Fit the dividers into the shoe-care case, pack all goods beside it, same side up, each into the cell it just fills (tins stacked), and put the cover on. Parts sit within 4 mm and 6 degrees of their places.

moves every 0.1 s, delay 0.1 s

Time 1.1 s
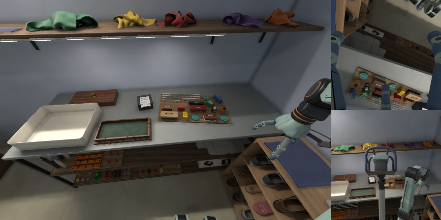C545 R614611316500600499400500504142t500418647i571541647m429541647e565510257 E502545

hold
R500497500
R500489501e500490500
R500480502e501480500
R500475503501500500500e501474500
R500476502e501474499
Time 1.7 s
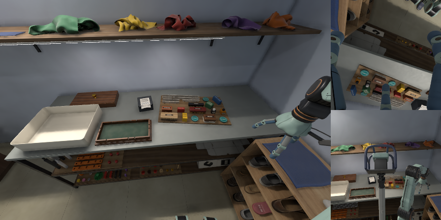C545 R614610317500600500400500504142t500418647i571541647m429541647e565511257 E502545

R501478500e502475501
R500484499e504477502
R500489498499500500500e505478503
R500497498e504487503
R500503499499500500500
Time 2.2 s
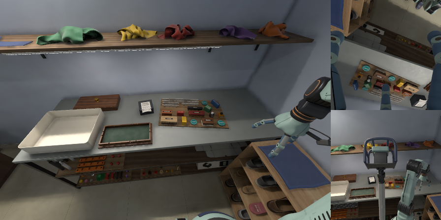C545 R615611318499600500400499504142t500418647i571541647m429541647e566509258 E502545

hold
hold
hold
B501500500
B509501503
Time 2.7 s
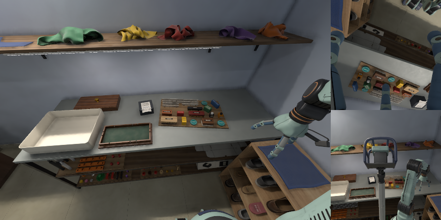C545 R615612318500600499400500504142t500418647i571541647m429541647e567508259 E502545

B521502508
B535503514
B547505518
B555506520
B560506522
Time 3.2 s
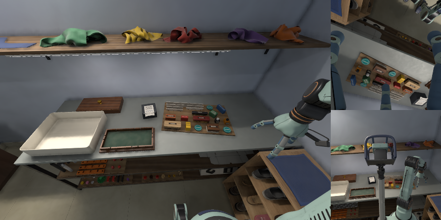C545 R614612318499600499400500504142t500418647i571541647m429541647e567508255 E502545

B559506522
B556506522
B549505519
B540504515
B527503510
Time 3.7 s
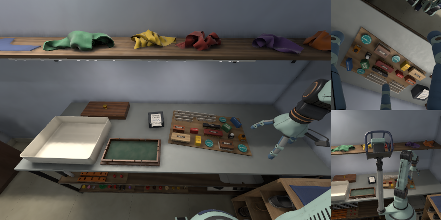C545 R615612317500600499400500504142t500418647i571541647m429541647e567508255 E502545

B513501505
hold
hold
hold
hold
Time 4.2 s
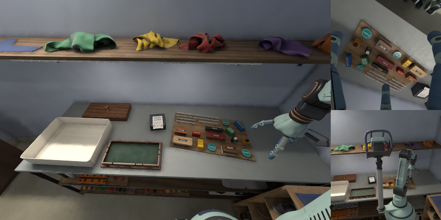C545 R615612318500600499400500504142t500418647i571541647m429541647e566508259 E502545

hold
hold
hold
E497501
E479508
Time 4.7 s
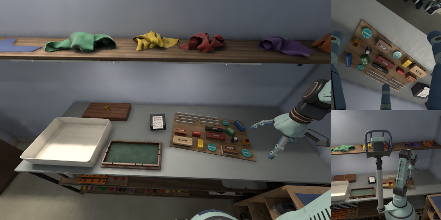C545 R615612318500600499400500504142t500418647i571541647m429541647e567508259 E502545

E452517
E429526
E424527
E443521
hold
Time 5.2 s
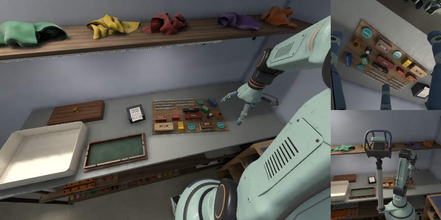C551 R585610348500600499403500475142t500418647i571541647m429541647e556506278 E486551

hold
hold
hold
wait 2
R498503501500506500500t500502500i498499500m502499500
R496507503500513500500t500512500i490494500m510494500
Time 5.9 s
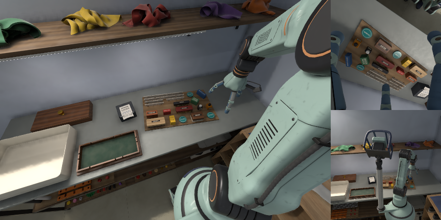C553 R576610355500600499405500468142t500418647i571541647m429541647e552506282 E482553

R494512506500522500500i490494500m510494500
R493516507501529500500t500510499i491495499m509495499
R491518508501532500500t500507499i491495499m509495499
R491518508501533501500t500505500i490495500m510495500
R491518508501534501500t500505500i489494500m511494500
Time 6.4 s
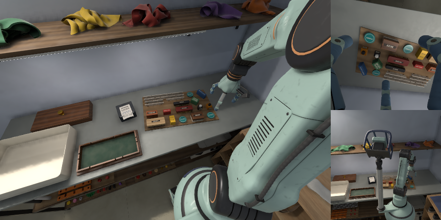C553 R573617358500600500401500512116t500433646i557533647m443533647e553507287 E481553

R491519508500534501500t500506500i489494500m511494500
R491518508500533501500t500508500i490494500m510494500
R491518508501533500500t500509500i490494500m510494500
R490518508501534500500t500509500i490494500m510494500
R490519508501534501500t500509500i490494500m510494500
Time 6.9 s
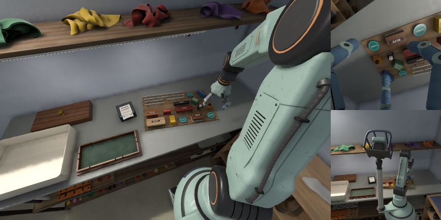C553 R568627362500600501428500569085t500444646i541524647m459524647e553510295 E481553

R491518508501534501500t500508500i490494500m510494500
R491518507500534501500t500512500i490494500m510494500
R491518508500533501500t500512500i490494500m510494500
R490518509501534501500t500512500i490494500m510494500
R488518511501534501500t500512500i491495500m509495500
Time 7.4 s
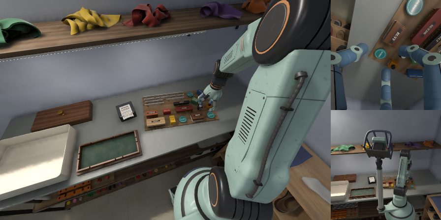C553 R563637366500600501484499599051t500460647i526515647m474515647e552515303 E481553

R485517513501533502500t500512500i495497500m505497500
R480516517501533502500t500512500i497498500m503498500
R475515521501534502500t500503499i494497498m506497498
R466514528501534502500t500510496i484491492m516491492
R460513534502535502500t500503499i496498498m504498498
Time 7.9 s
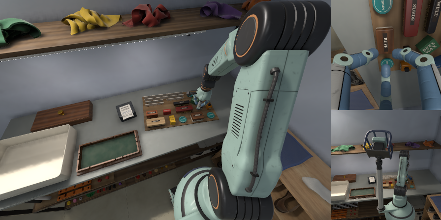C553 R553646375499600503546498589026t500477646i517510646m483510646e549521313 E481553

R456512537502534502500t500509497i492495496m508495496
R454511539502534502500t500497502i506503503m494503503
R452511540502535503500t500498502i508505504m492505504
R453511540502534503500i509505504m491505504
R453511540502534504500t500499501
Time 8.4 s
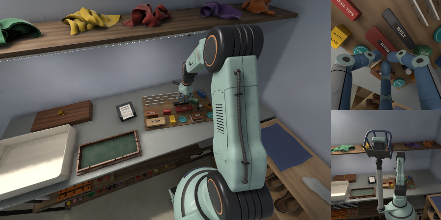C553 R529653395499600506591498542016t500481645i512507645m488507645e538534326 E481553

R454511540502534504500
R454511539502533504500
R456511538502532504500
R466508530502525503500
R478505519502516502500
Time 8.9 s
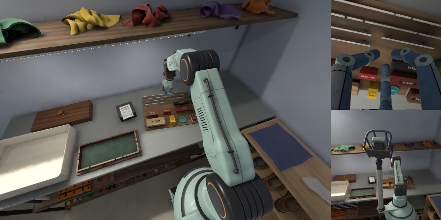C553 R504659416498600509598503481024t500480646i517510646m483510646e525555337 E481553

R489502509501509501500
R497501503
hold
hold
R500511503
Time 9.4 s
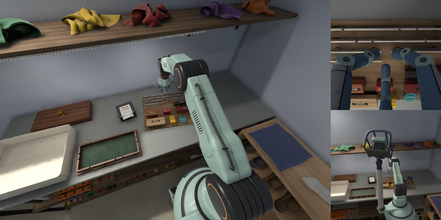C553 R498661422499599510594505465024t500480646i517510646m483510646e522563340 E481553

R499524507
R499535509
R499539510
R499533506
R500520502
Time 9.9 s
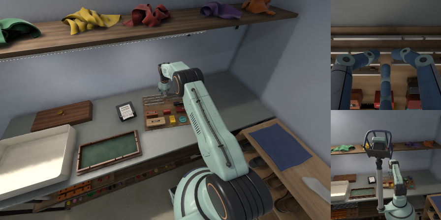C553 R497675425499600510594505465024t500480646i517510646m483510646e521576343 E481553

R500509500
hold
hold
R499500499
R498500499t500505500i496498500m504498500
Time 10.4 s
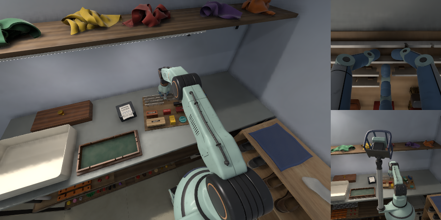C553 R497680426498599510594505466024t500480646i517510646m483510646e521580344 E481553

hold
Rt500505500i496498500m504498500
Rt500505500i496498500m504498500
Rt500505500i496498500m504498500
Rt500505500i496497500m504497500
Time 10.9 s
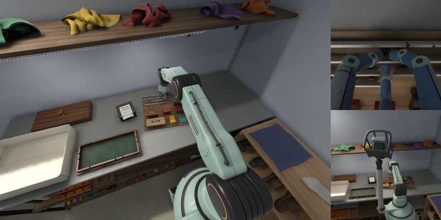C553 R497680425498599510594505466012t500487647i512507647m488507647e521580344 E481553

Rt500505500i496497500m504497500
Rt500499500i495497500m500500499
Rt500499500i495498500
Rt500501499m502499499
Rt500510496i490495493m513493494
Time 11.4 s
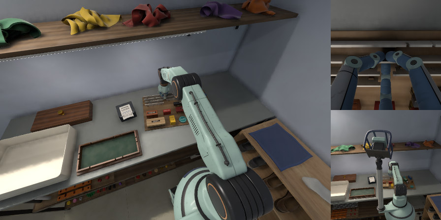C553 R497680425498599510594505466006t500489647i507504647m488507647e521580344 E481553

Rt500517491i481490485m522487486
R500498500t500521487i475487479m528484479
R500489500i476487480
R500478500m526485480
R500466499500499500500
